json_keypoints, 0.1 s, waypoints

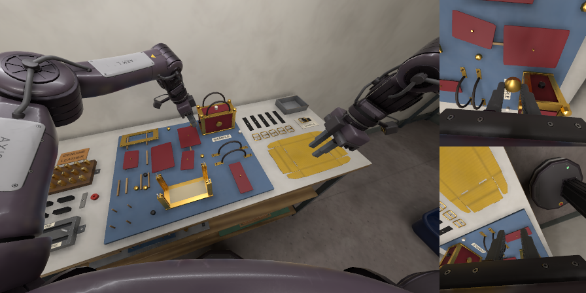R 435 -301 214, 3 34 -94, -100 8 0, 27. L 650 116 137, 3 -27 -96, 96 29 -6, 28. Base. Head 0 50. Camera 133 -1 587, 64 0 -77, 0 -100 0
{"right": {"points": [431.8, -341.9, 326.9, 458.1, -303.1, 214.0, 411.6, -299.2, 214.1]}, "left": {"points": [647.1, 148.2, 252.8, 672.9, 122.6, 136.0, 627.5, 108.9, 138.7]}, "base": [0.0, 0.0, 0.000], "head": [0.001, 0.872]}

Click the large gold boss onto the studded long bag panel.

{"right": {"points": [431.9, -341.1, 327.2, 458.2, -302.9, 214.1, 411.8, -298.9, 214.3]}, "left": {"points": [654.1, 162.2, 234.3, 672.6, 136.3, 118.2, 653.5, 130.2, 118.2]}, "base": [-0.1, 0.0, 0.000]}
